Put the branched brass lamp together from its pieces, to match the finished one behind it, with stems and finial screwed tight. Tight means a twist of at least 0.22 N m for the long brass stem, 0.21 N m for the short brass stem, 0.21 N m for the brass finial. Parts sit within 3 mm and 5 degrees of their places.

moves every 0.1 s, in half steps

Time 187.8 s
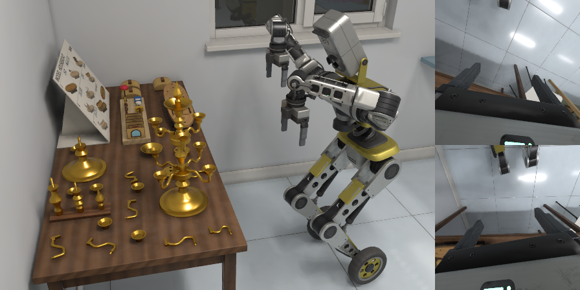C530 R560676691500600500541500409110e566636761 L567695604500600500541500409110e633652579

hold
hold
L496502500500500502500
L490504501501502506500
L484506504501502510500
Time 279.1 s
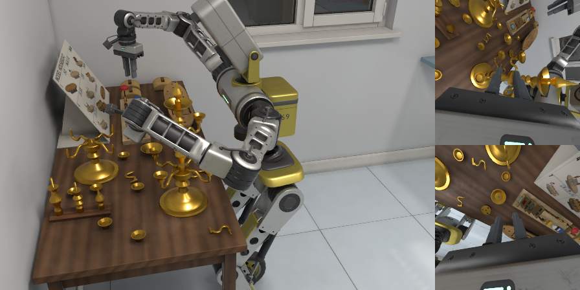C530 R416656657500600500416500554022e463620709 L447653542492561579554436555024e515651483

B480499536
R504498498 L504498498 B471499551
R502498498 L504498498 B467498559
B467498560
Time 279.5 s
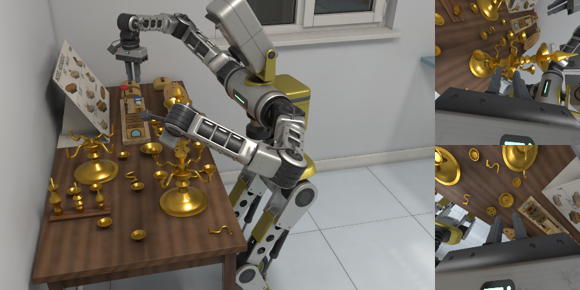C530 R422656642500600500408500540022e461620702 L471653533479560577545436562024e542651485

L500500500 B471499553
B479499540
B489499521
R496502502 L494502503 B498500511
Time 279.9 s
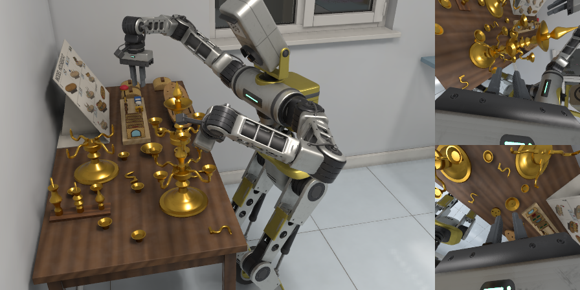C530 R427656633500600500405500530022e459619695 L487653530471560574538436567024e567651490

B503500517
B505500535
L502500496 B506500551
R502500498 B507501562
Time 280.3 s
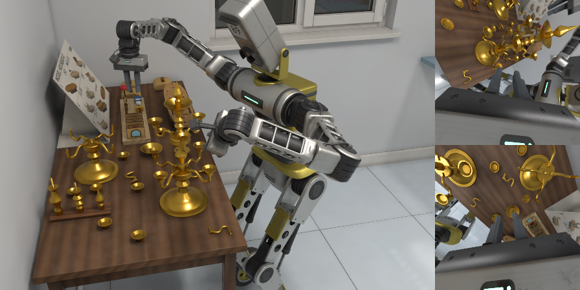C530 R424656617500600500402500519022e451620685 L495653522463561571530436571024e577651491

L502500498 B507501566
R500500498 B507501564
B506500557
R500500500 B504500544
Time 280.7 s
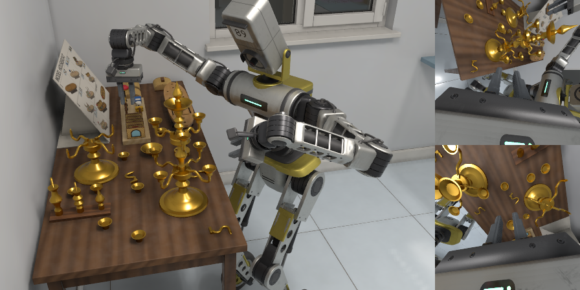C530 R424656592500600500400500501022e438619663 L512653511451560563517436575024e599651496

R500500502 L498500502 B502500527
hold
R498500504 L496500502
hold
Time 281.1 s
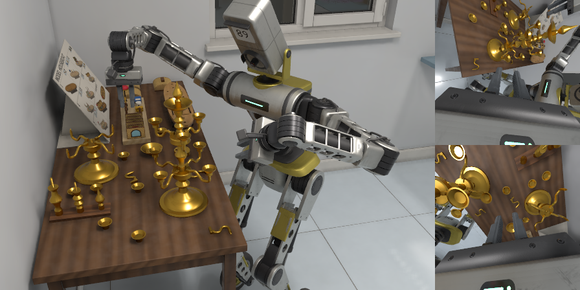C530 R425656589500600500400500498022e436620657 L514653510449561561515436575024e604651498

hold
hold
R483512490498502500531
R461528478496504502500
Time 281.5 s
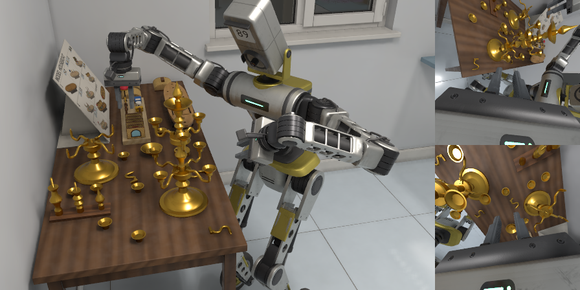C530 R422658587500600499400500499043e435620657 L514653510449561561515436575024e604651498

R440542466490510505500
R427548456485514506500
R418550453481518508500
R416550451479520508500
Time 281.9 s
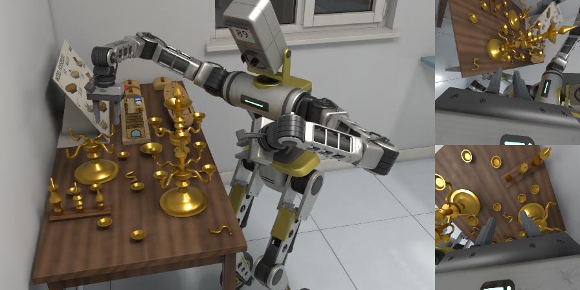C530 R406668578495599488401496511053e432624653 L514653510449561561515436575024e604651498

R416550451477520509500e488522481
R416550451475520509500e490520479
R418550451475522507500
R418548451474522505500
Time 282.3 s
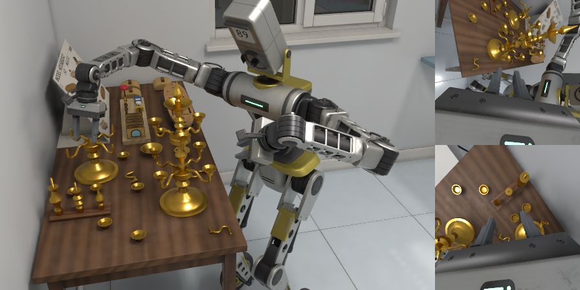C530 R389679567487595473404495527053e430629647 L514653510449561561515436575024e604651498

R416550451474520505500
R418550453476518505500
R427552456478516504500
R437552459480514504500
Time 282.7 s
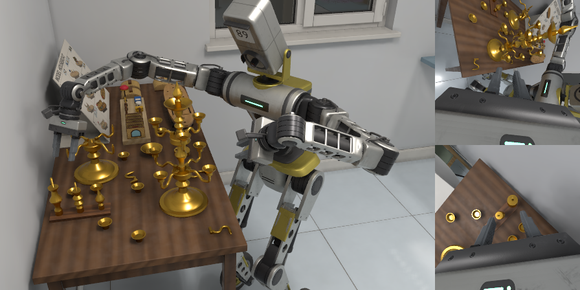C530 R373690558481590460408498539053e427638639 L514653510449561561515436575024e604651498

R454548469484512504500
R471540477488508501500
R484528486
R493518493
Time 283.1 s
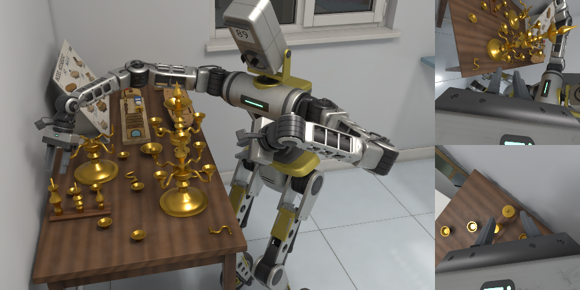C530 R367698554478587455410500544053e426644633 L514653510449561561515436575024e604651498

R498508496
hold
R500500498
hold
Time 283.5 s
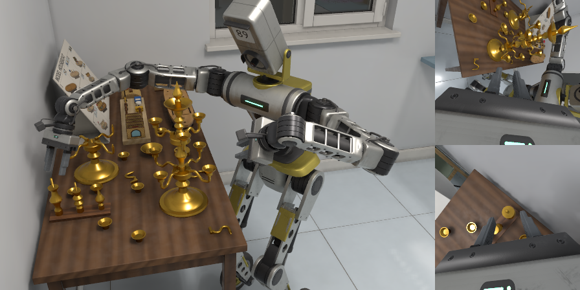C530 R367699553478587455410500544053e426645632 L514653510449561561515436575024e604651498

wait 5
R498500500
hold
hold
hold
R498510496
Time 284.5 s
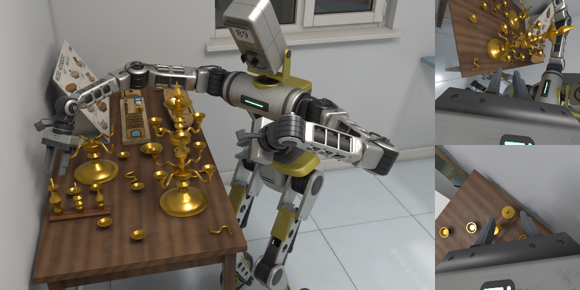C530 R367699553478587455410500544053e426645632 L514653510449561561515436575024e604651498

R495522490
R494534487
R493540487
R492542485
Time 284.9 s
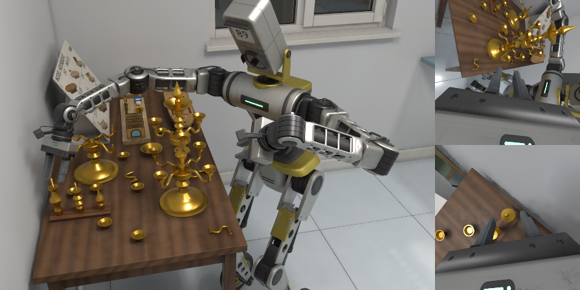C530 R365705551478587455410500543053e426649628 L514653510449561561515436575024e604651498

R492542485
R495534489
R495526494
R498514496
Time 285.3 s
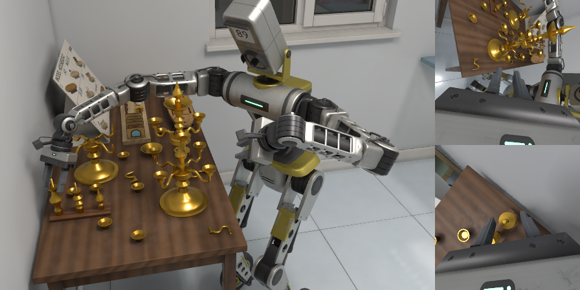C530 R364713548478587455410500543053e427654623 L514653510449561561515436575024e604651498

hold
hold
hold
R500500500500502500460
R500500500500502500460
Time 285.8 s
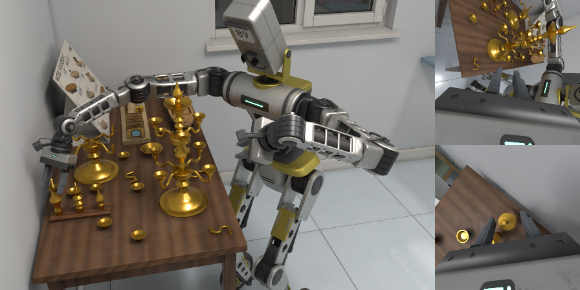C530 R364713548478587455410500544047e427654623 L514653510449561561515436575024e604651498

R500500500500500500460
R500500500500500500490
R500500500500500500490
R500500500500500500490
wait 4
R500480500
R500458502
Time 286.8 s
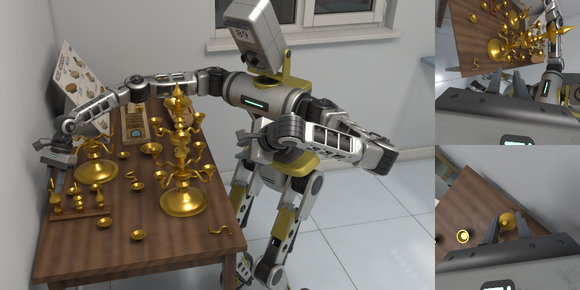C530 R364713548478587456410500544033e427654623 L514653510449561561515436575024e604651498

R501442510
R507438523500498502500
R513436547502488500500e492458559
R522434568502476498500e492458575
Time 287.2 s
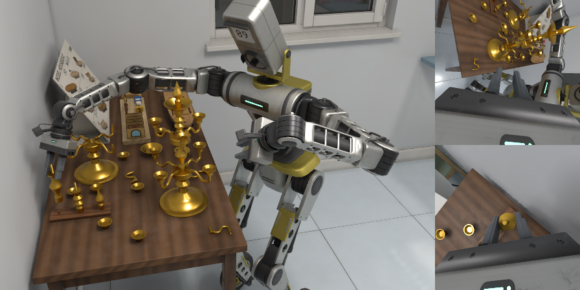C530 R365702552478587456410499543033e426646630 L514653510449561561515436575024e604651498

R525438582502468498500
R530442587502464496500
R532444587502460496500
R531444585502458496500
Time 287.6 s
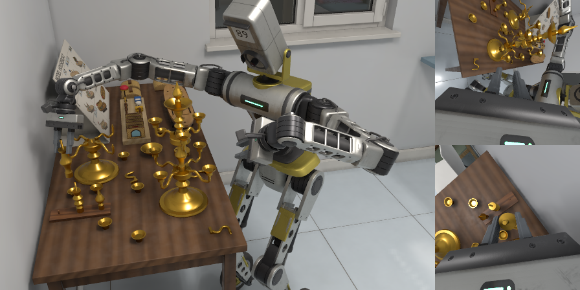C530 R370690569491588454402501520033e426642648 L514653510449561561515436575024e604651498

R529440583500456498500
R529436583498456498500
R522440586498456500500
R514448591498456500500
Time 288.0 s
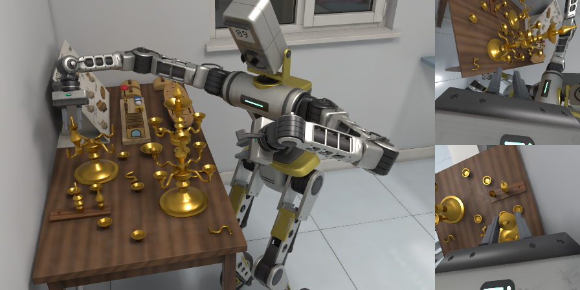C530 R377676590509588454401502485033e428641659 L514653510449561561515436575024e604651498

R505464598498458500500
R499478601496460500500
R495490599496464500500
R494500589496468500500
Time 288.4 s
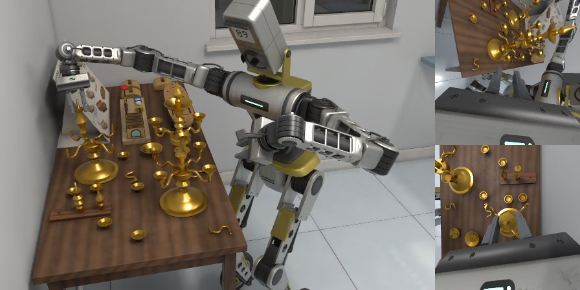C530 R377671611521587456410501457033e429641663 L514653510449561561515436575024e604651498

R494510571498474500500
R496516553498482500500
R499516530498488500500
R500514514
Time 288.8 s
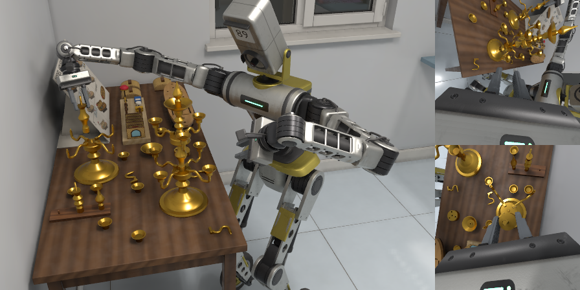C530 R376674623527587458416500445033e429643664 L514653510449561561515436575024e604651498

hold
hold
hold
hold
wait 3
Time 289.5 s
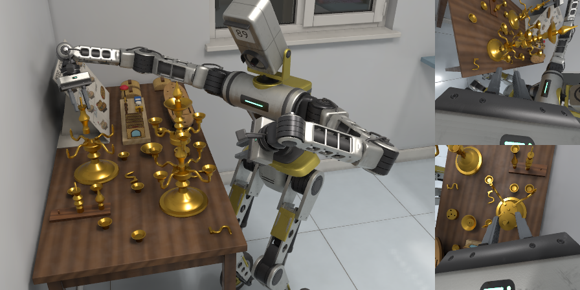C530 R375675623528587459417500444033e428643664 L514653510449561561515436575024e604651498

R516500480
R530504462
R530504461e506502521
R521502472e506500513
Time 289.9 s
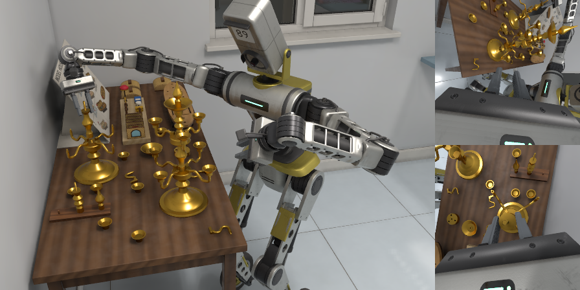C530 R380677616528587459417500444033e430644668 L514653510449561561515436575024e604651498

R512500485e503498506
R506500495
R500498500
hold
hold
